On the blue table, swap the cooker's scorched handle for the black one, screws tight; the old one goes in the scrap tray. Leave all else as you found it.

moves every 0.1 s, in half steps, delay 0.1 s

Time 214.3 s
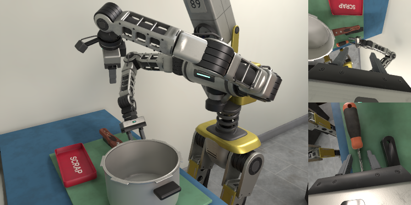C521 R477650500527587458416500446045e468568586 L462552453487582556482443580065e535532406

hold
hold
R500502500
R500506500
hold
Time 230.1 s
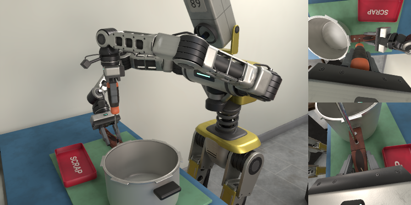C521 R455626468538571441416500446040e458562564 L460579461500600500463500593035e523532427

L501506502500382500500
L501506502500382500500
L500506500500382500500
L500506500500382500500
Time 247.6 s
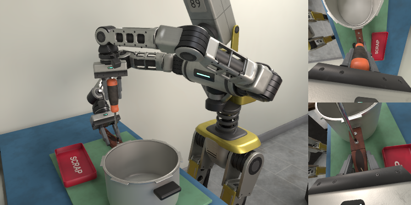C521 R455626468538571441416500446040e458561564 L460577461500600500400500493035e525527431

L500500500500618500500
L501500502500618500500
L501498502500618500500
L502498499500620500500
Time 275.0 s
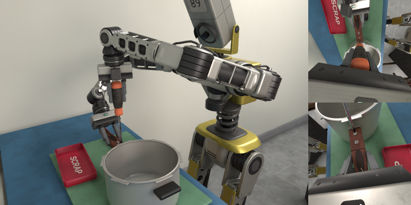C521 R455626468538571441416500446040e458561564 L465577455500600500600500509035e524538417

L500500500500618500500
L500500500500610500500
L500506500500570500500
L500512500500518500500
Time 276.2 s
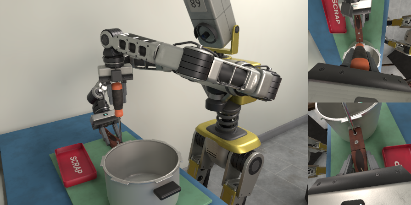C521 R455626468538571441416500446040e458561564 L465579455500600500594500534035e525538417

L500502500499380498500
L501502502499380498500e507480509
L501502502500382500500
L501502502500382500500
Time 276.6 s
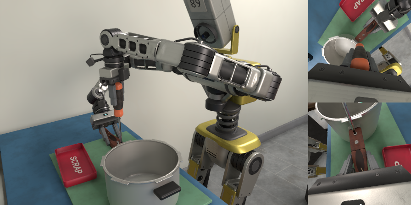C521 R455626468538571441416500446040e458561564 L464579455500600500533500594035e526535418

L500502500499382498500
L500502500499382498500
L500502500500380500500
L500502500500380500500
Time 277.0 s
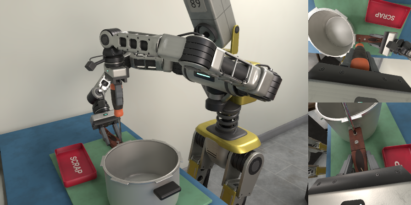C521 R455626468538571441416500446040e458561564 L464579455500600500449500586035e527531419

L500502500500382500500
L500502500500382500500
L500502500500382500500
L500502500500382500500
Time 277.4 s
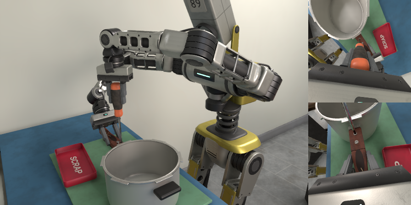C521 R455626468538571441416500446040e458561564 L464578455500600500401500515035e528528421

L500502500500380500500e507478517
L500502500500388500500
L500502500500430500500
hold
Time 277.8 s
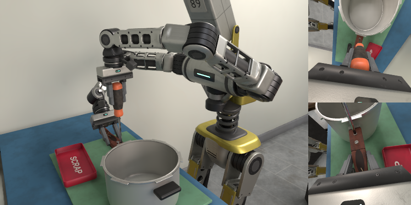C521 R455626468538571441416500446040e458562564 L464578455500600500424500435035e530524424

L500502500500496500500
hold
hold
L501496502
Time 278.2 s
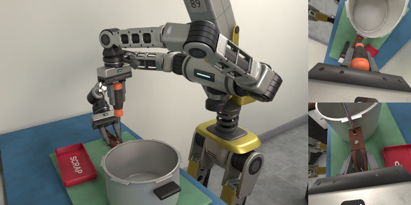C521 R455626468538571441416500446040e458562564 L464578455500600500432500426035e530523424

L501490502500510500500
L500488500500550500500
L500494500500594500500
L500498500500614500500
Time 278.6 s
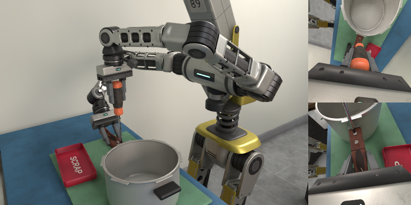C521 R455626468538571441416500446040e458562564 L464577455500600500416500445035e530524424

L500500500500618500500
L501498502500618500500
L501498502500618500500
L500500500500618500500
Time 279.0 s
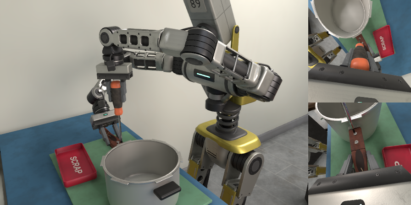C521 R455626468538571441416500446040e458562564 L464577455500600500404500529035e528528421

L502500499500620500500
L502500501500620500500
L502498501500618500500
L500500500500618500500
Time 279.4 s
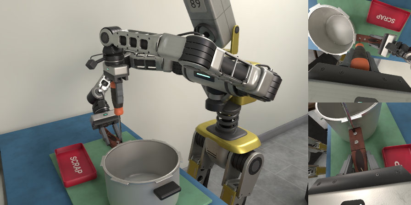C521 R455626468538571441416500446040e458562564 L465577455500600499462501592035e527532419

L500500500500618500500e498510494
L502500499500618500500
L502498499500620500500
L500498500500620500500
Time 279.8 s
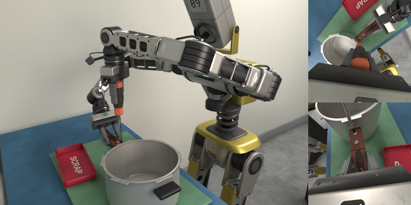C521 R455626468538571441416500446040e458561564 L465577455500600500547501589035e526534418

L500500500500618500500
L500500500500618500500
L500498500500618500500
L500498500500618500500
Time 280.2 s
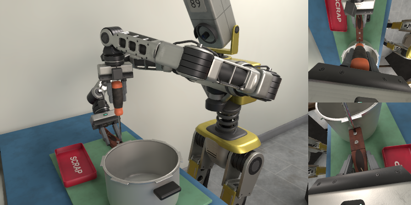C521 R455626468538571441416500446040e458561564 L465577455499600500598501520035e525538417

L500500500500618500500
L500500500499620498500
L500500500499612498500
L500506500500570500500
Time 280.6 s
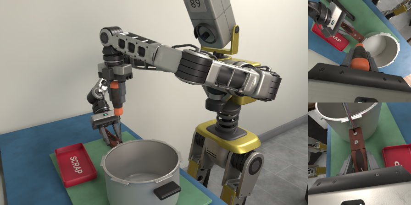C521 R455626468538571441416500446040e458561564 L464577455500600500578500438035e524540417

L502512499500518500500
L502508499500456500500
L500504500500406500500e506488498
L500502500500384500500
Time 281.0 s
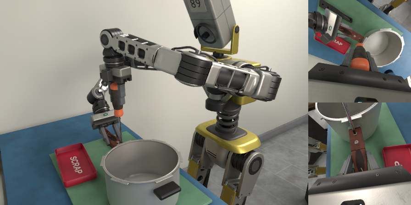C521 R455626468538571441416500446040e458561564 L465578455500600500580500440035e523541417

L500502500500382500500
L500502500500382500500
L500502500498380501500
L501502502498380501500
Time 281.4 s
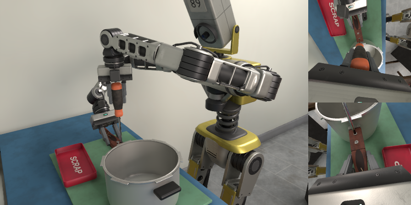C521 R455626468538571441416500446040e458561564 L465578455500600500597500523035e524539417

L501502502500380500500
L500502500500382500500
L500502500500382500500
L500502500500382500500
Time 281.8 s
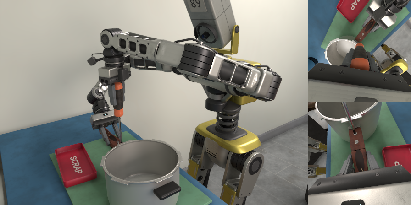C521 R455626468538571441416500446040e458561564 L465578455500600500544500590035e525536417

L501502502499382498500e507480509
L501502502499380498500
L501502502500380500500
L500502500500382500500
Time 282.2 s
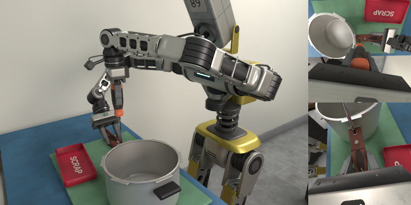C521 R455626468538571441416500446040e458561564 L464578455500600500458500591035e526532419

L500502500500382500500
L500502500500382500500
L500502500500382500500
L500502500500380500500
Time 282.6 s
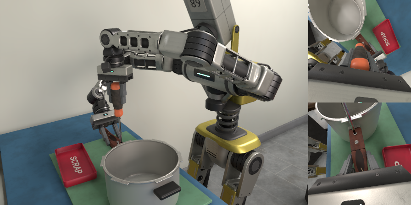C521 R455626468538571441416500446040e458561564 L464578455500600500404500526035e527529420

L500502500500380500500
L500502500500382500500
L500502500500390500500
L500502500500430500500e506486513
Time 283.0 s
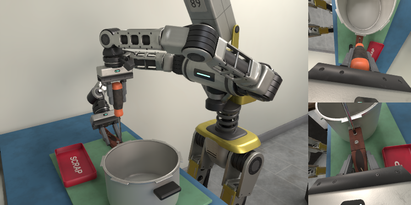C521 R455626468538571441416500446040e458561564 L464578455500600500418500443035e529526422

L500502500500474500500
hold
hold
L500496500
L500490500500510500500
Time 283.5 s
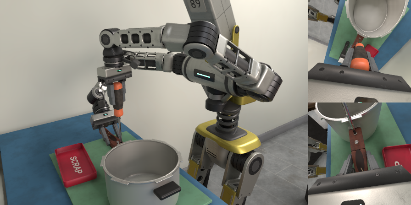C521 R456626468538571441416500446040e458562564 L464578455500600500432500427035e530524424

L500488500500550500500
L501494502500594500500
L500498500500614500500
L500498500500618500500
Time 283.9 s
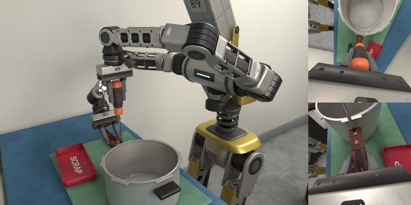C521 R455626468538571441416500446040e458562564 L464577455500600500411500455035e529525423

L500500500500618500500
L500500500500618500500
L501500502500618500500
L501498502500618500500
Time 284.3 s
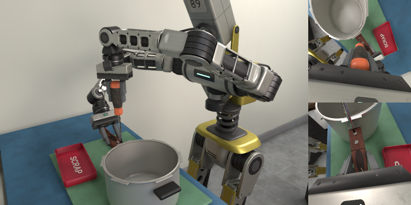C521 R455626468538571441416500446040e458562564 L464577455501600500408501540035e527529421

L502498499500618500500
L502500499500618500500
L502500499500620500500
L502500499500620500500
